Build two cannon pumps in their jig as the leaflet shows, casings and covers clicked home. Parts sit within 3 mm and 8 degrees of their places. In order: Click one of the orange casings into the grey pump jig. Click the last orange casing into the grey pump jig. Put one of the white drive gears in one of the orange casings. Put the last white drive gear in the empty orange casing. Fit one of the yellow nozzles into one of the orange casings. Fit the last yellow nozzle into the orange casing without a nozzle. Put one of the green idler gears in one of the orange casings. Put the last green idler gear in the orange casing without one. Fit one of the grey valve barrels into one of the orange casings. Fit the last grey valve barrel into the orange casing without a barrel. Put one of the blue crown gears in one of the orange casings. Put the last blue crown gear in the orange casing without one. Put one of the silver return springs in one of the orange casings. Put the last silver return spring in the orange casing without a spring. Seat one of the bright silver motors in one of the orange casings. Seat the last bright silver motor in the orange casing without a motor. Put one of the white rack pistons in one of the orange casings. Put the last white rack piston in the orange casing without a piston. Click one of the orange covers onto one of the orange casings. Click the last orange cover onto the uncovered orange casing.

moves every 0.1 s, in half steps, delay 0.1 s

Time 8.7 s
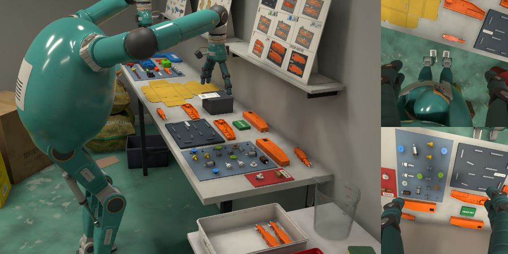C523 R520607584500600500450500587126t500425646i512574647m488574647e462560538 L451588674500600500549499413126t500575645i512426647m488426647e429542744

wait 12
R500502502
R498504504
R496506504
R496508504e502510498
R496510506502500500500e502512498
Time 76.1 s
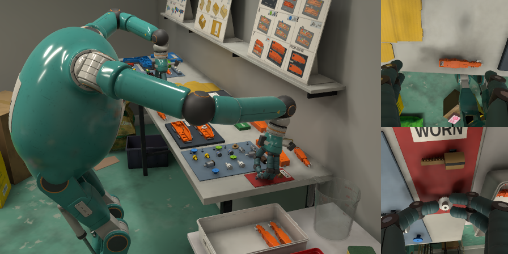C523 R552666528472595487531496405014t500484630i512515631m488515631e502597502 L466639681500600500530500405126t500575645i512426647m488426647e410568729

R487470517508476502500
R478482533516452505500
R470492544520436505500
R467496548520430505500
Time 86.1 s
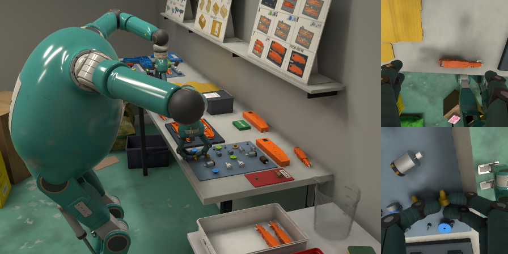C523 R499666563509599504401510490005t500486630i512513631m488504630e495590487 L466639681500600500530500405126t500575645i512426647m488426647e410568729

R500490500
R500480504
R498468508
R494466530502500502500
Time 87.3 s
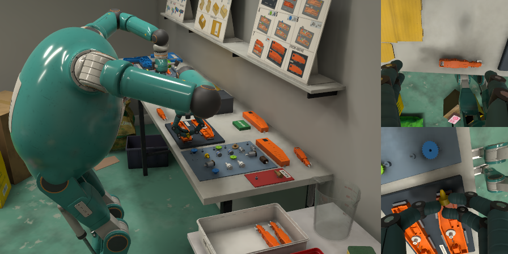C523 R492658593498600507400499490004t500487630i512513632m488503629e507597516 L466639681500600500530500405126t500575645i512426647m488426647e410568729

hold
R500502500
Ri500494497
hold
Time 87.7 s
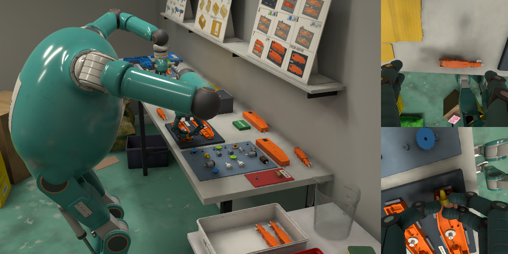C523 R492660595497600507400498490004t500487630i512513632m488503629e507599517 L466639681500600500530500405126t500575645i512426647m488426647e410568729

hold
R498502500
R498504500
R498506500
hold
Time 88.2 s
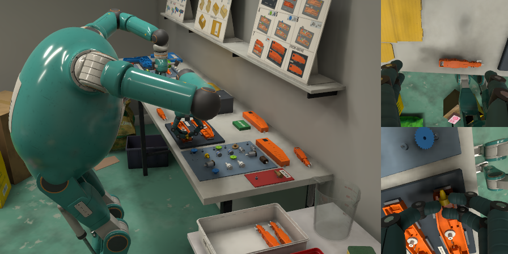C523 R491661595498600507400498490004t500486630i512513631m488503629e507599517 L466639681500600500530500405126t500575645i512426647m488426647e410568729

R500502498
R502502496
R502502498498500498500
R500502500494500498500
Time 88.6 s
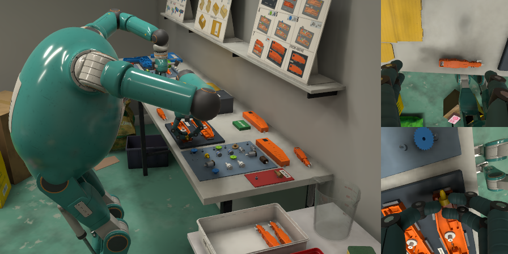C523 R491661595497600507400498490004t500486630i512513631m488503629e507599517 L466639681500600500530500405126t500575645i512426647m488426647e410568729

R498504502490500497500
R500504502490500497500
hold
R500500500
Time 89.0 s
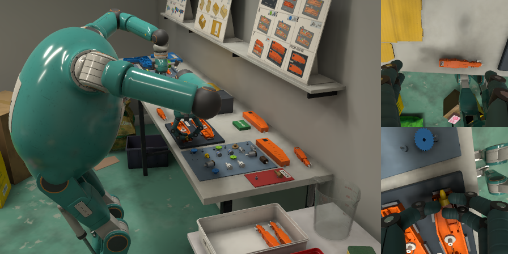C523 R491662595500600501400500490004t500486630i512513631m488503629e508599521 L466639681500600500530500405126t500575645i512426647m488426647e410568729

hold
hold
Rt500501499i500497498
Rt500500499i500499500
Rt500498500i500502500m500502500
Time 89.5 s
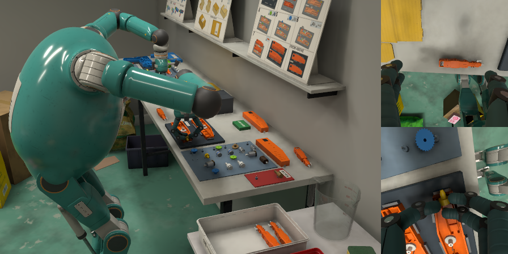C523 R491662595500600501400500490005t500486630i512513631m488503629e508599521 L466639681500600500530500405126t500575645i512426647m488426647e410568729

Rt500497500i500503500m500503500
Rt500496500i500505500m500505500
Rt500496500i500505500m500512501
Ri500502499m500512501
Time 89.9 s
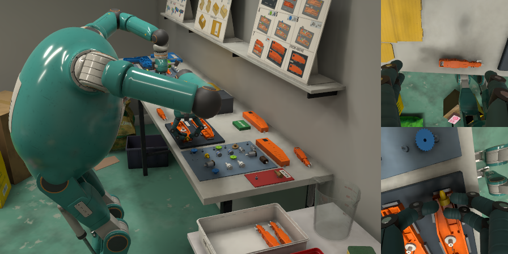C523 R491662595500600501400500490012t500483630i512517631m488507629e508599521 L466639681500600500530500405126t500575645i512426647m488426647e410568729

Rt500499500
hold
hold
R500496500
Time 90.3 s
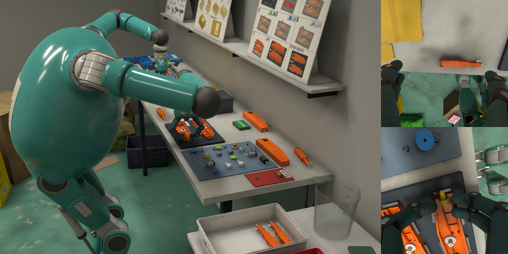C523 R491662595500600501400500490019t500481630i512518631m488517630e508599521 L466639681500600500530500405126t500575645i512426647m488426647e410568729

R500490500
R504480494
R513468481500500498500
R530470456502500494500
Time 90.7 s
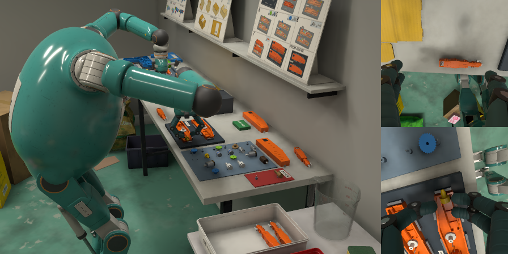C523 R492659594500600501400500490019t500481630i512518631m488517630e508598520 L466639681500600500530500405126t500575645i512426647m488426647e410568729

R548486423502500492500
R557502405502502492500
R559506404501502490500e460464400
R550512421502500492500e463468422
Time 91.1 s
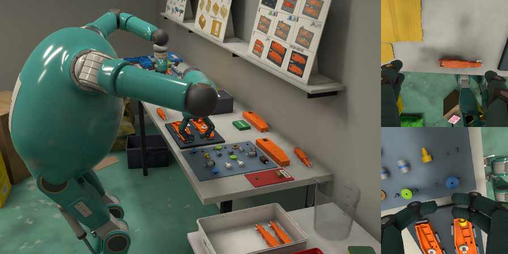C523 R503656577506600502401506491019t500481630i512518631m488517630e504591504 L466639681500600500530500405126t500575645i512426647m488426647e410568729

R535518442500500494500
R522516465
R509506485500500498500
R502502496
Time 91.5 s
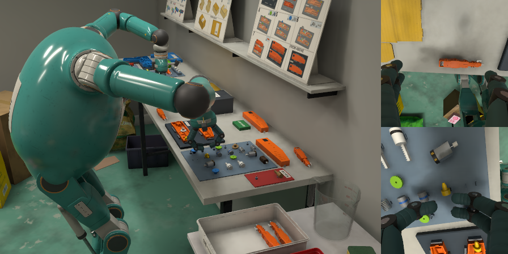C523 R510659566510599503401510491019t500481630i512518630m488517630e498587492 L466639681500600500530500405126t500575645i512426647m488426647e410568729

hold
hold
R500514502502498500500
R500528502
R500532500502498500500
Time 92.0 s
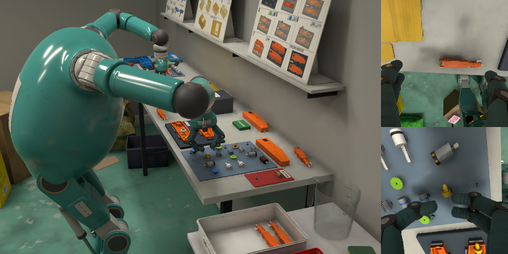C523 R510661566510599503401510491019t500481630i512518630m488517630e498587491 L466639681500600500530500405126t500575645i512426647m488426647e410568729

R500526498
R500514498
hold
hold
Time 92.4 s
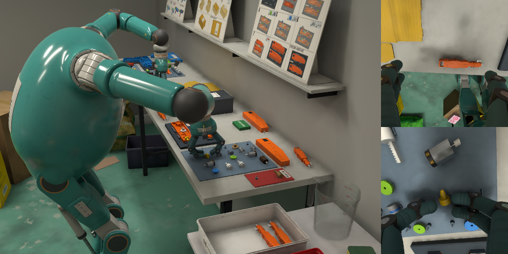C523 R510666566510599504401510490019t500481630i512518630m488517630e497590491 L466639681500600500530500405126t500575645i512426647m488426647e410568729

Rt500507500i500495500m500495500
R500500500
Ri500495500
Rt500504500i500495500m500495500
Rt500498500i500499500
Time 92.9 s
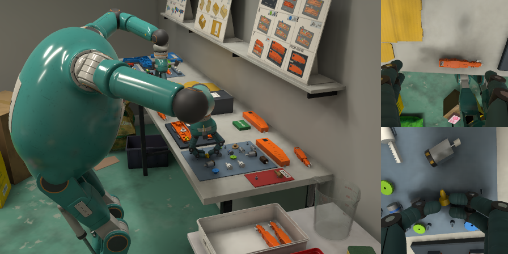C523 R510666566510599504401510490010t500487630i512514631m488513630e497590491 L466639681500600500530500405126t500575645i512426647m488426647e410568729

Rt500498499i500500499m500495500
Rm500495500
Rm500495500
Rt500502500i500499500m500501500
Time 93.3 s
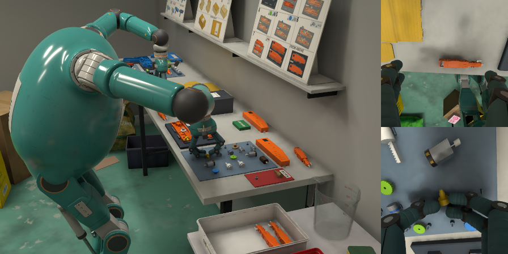C523 R509666566510599504401510490008t500485630i512514630m488508630e497590491 L466639681500600500530500405126t500575645i512426647m488426647e410568729

Rt500504498i500497499m500500499
Rt500506500i500495500m500498500
Rt500501500i500499500m500499500
Rt500503498i500497498m500498499
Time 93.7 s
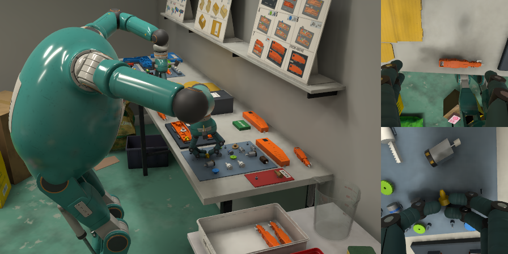C523 R510666566510599504401511490006t500487630i512514631m488506630e497590491 L466639681500600500530500405126t500575645i512426647m488426647e410568729

R500502500
Rt500504498i500496498m500498499
Ri500495498
R500498500
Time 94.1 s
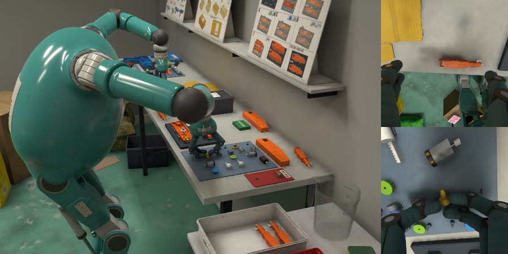C523 R510666566510599504401510490005t500487629i512514631m488504629e497590491 L466639681500600500530500405126t500575645i512426647m488426647e410568729

R500490500
R500478506500500502500
R501468514
R504468538502500504500
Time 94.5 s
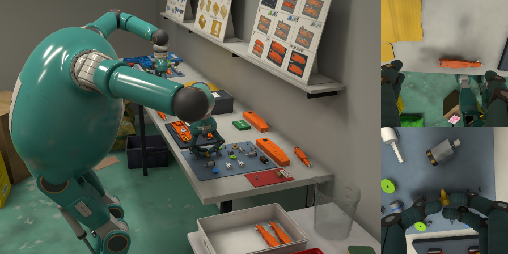C523 R509664567509599504401510490004t500487630i512514631m488503629e497589491 L466639681500600500530500405126t500575645i512426647m488426647e410568729

R508474570502500506500
R510482598502498508500
R510486610503498510500
R510492606503500510500
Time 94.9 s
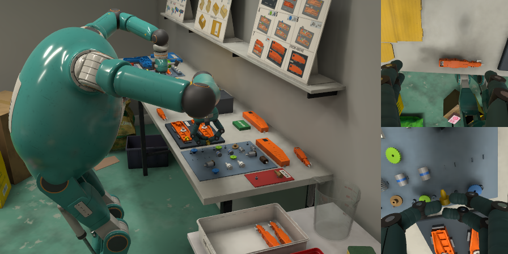C523 R511658580505600506401506489004t500487630i512514631m488503629e504591502 L466639681500600500530500405126t500575645i512426647m488426647e410568729

R507500592503500510500
R506508568502500508500
R504516540
R501516516
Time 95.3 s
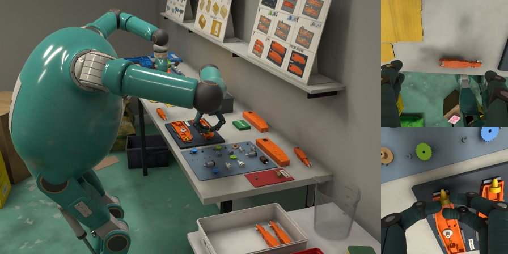C523 R513658600498600507401499489004t500487630i512514631m488503629e509595521 L466639681500600500530500405126t500575645i512426647m488426647e410568729

R500510504
hold
R500500500
hold
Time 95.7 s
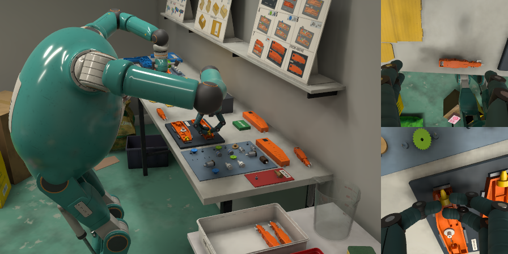C523 R513660602498600508401499489004t500487630i512514631m488503629e509597523 L466639681500600500530500405126t500575645i512426647m488426647e410568729

R500502500
R502506498498502500500
R502508498
R502506500
R500504500
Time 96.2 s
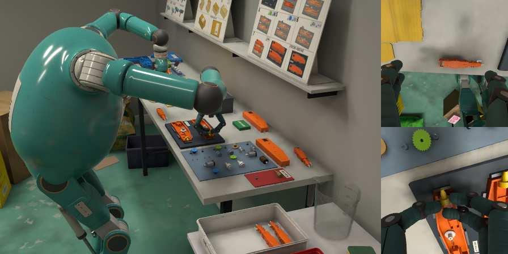C523 R513661602498600507400499490004t500487630i512514631m488503629e509597523 L466639681500600500530500405126t500575645i512426647m488426647e410568729

R500502498
hold
R500502498498500500500
R500504500494500498500
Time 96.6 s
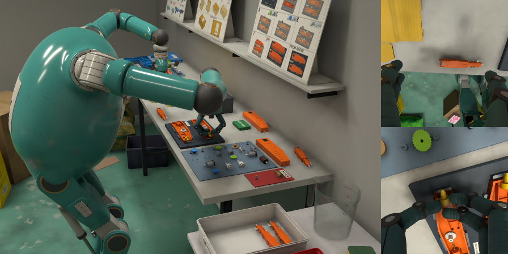C523 R513661602498600507400499490004t500487630i512514631m488503629e509597523 L466639681500600500530500405126t500575645i512426647m488426647e410568729

R500504502490500497500
R500502502490500497500
hold
hold
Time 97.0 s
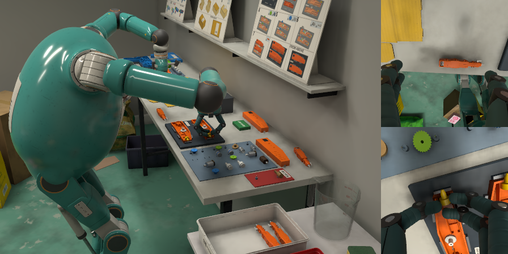C523 R513662602500600501400500490004t500487630i512514631m488503629e510597527 L466639681500600500530500405126t500575645i512426647m488426647e410568729

hold
Rt500501499i500497498
Rt500499500i500499500
Rt500498500i500502500m500502500
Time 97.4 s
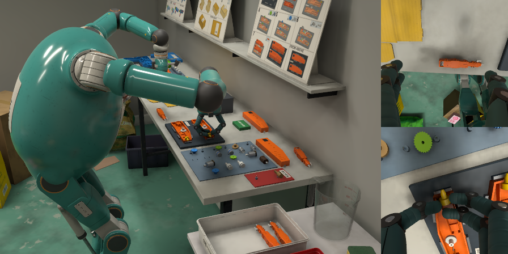C523 R513662602500600500400500490004t500487630i512514631m488503629e510597527 L466639681500600500530500405126t500575645i512426647m488426647e410568729

R500498500t500497500i500504500m500503500
R500492500t500493500i500508500m500512501
R502482498500498500500i500505500m500513501
R507470486500494500500i500501500m500511502
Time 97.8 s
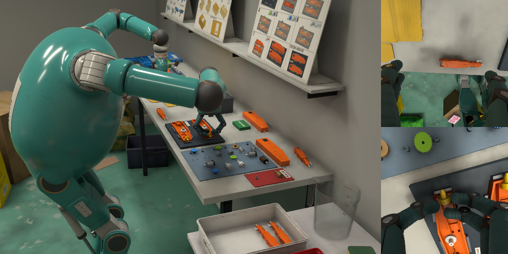C523 R513661602500600500400500490012t500484630i512518631m488508629e510596527 L466639681500600500530500405126t500575645i512426647m488426647e410568729

R516466469500488500500m500506501e500468468
R533476440500480500500
R545492413500474502500
R550506397500474502500m500501500
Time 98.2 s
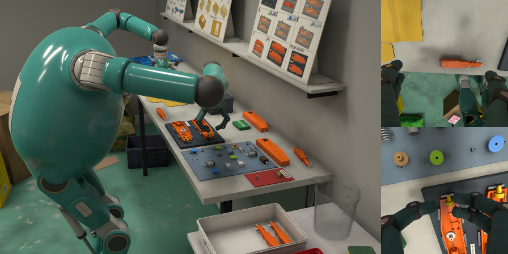C523 R517655595500600500402500481022t500479630i512519631m488518631e509591520 L466639681500600500530500405126t500575645i512426647m488426647e410568729

R552512393500474500500
R547514403500476498500
R541514417498480498500
R532512436498484500500
